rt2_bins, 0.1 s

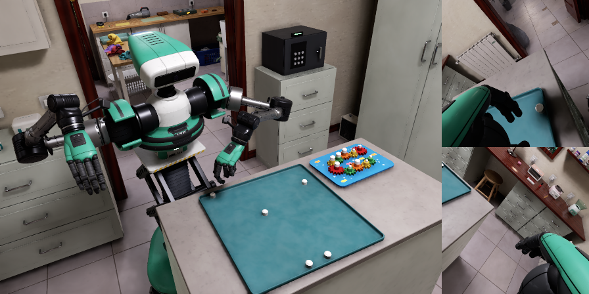R 359 -381 1148, 0 -1 -100, 100 -8 0, 96, tips 15 -12 123, 21 106 124, 4 106 125, -13 107 122, -28 104 102. L 390 38 962, 1 0 -100, -10 99 0, 36, tips 15 -21 124, 24 -72 125, 6 -72 125, -10 -40 66, -21 -39 60. Base. Camera 1177 -467 1665, -72 45 -52, 57 82 -7

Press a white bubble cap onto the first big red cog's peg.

0 128 128 128 128 128 128 0 128 128 128 128 128 128 128 128 128 128 128 128 128 128 128 122 117 120 128 128 120 158 128 128 128 128 128 128 128 128 128 128 128 128 128 128 128 128 128 128
